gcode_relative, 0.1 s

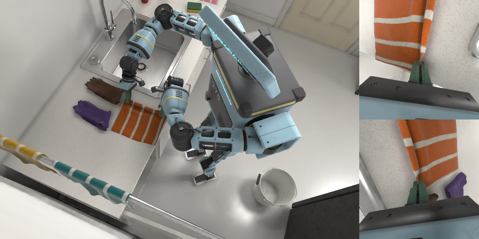R 474 -242 933, 21 46 -86, 56 67 49, 3. L 321 -120 929, 36 24 -90, -58 -70 -42, 3. Base. Camera 497 476 2173, -19 -39 -90, -95 29 7

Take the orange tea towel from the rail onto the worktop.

T1 G91 G1 X-1.1 Y-1.2 Z0.8 A0.0 B0.0 C0.0 S17.8
T2 G91 G1 X-0.8 Y-1.8 Z0.2 A-0.3 B0.3 C0.1 S13.3
